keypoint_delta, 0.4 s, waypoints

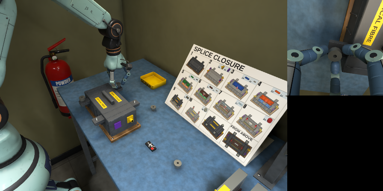R -132 469 725, 0 100 0, -95 0 -30, 29, tips 0 -22 146, 20 11 147, -20 11 146. Base. Camera 581, -1 60 80, 100 2 0

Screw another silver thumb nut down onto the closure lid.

R500500500477500492524500507t500514495i483490492m516490493 B500500500
